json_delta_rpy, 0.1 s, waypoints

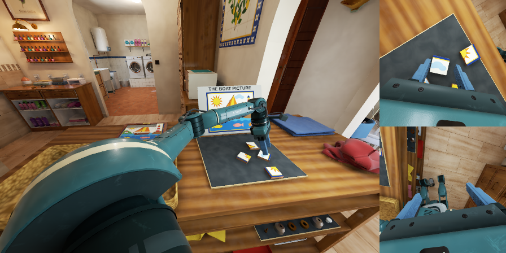R 357 -215 398, 0 0 -100, 0 -100 0, 110. L 624 264 64, 14 -42 -90, -94 -33 1, 58. Base. Head 57 30. Camera 79 76 442, 47 73 -50, 84 -55 0

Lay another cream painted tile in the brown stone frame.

{"right": {"position": {"x": -0.3, "y": 0.3, "z": 0.2}}, "left": {"position": {"x": 1.2, "y": -1.9, "z": -12.0}, "rotation": {"roll": 0.0, "pitch": -0.4, "yaw": -0.1}, "grip": 0.54}, "base": {"forward": -0.3, "left": 0.2, "turn_left": 0.0}, "head": {"pan": -0.2, "tilt": 0.0}}
